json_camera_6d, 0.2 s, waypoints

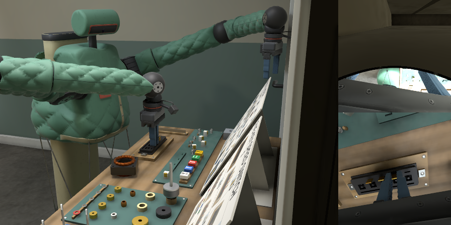R -53 104 1241, 2 95 30, -33 29 -90, 11. L 399 -155 1353, 1 96 29, -53 25 -81, 110. Camera 491, -1 -96 -29
{"right": {"position": [-0.053, 0.104, 1.241], "rotation": [0.944, 0.083, -0.318, -0.328, 0.294, -0.898], "gripper": 0.011}, "left": {"position": [0.399, -0.155, 1.353], "rotation": [0.847, 0.142, -0.512, -0.531, 0.253, -0.809], "gripper": 0.110}}

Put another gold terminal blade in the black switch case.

{"right": {"position": [-0.053, 0.106, 1.242], "rotation": [0.944, 0.082, -0.319, -0.329, 0.284, -0.901], "gripper": 0.017}, "left": {"position": [0.399, -0.155, 1.353], "rotation": [0.847, 0.141, -0.513, -0.532, 0.251, -0.809], "gripper": 0.110}}
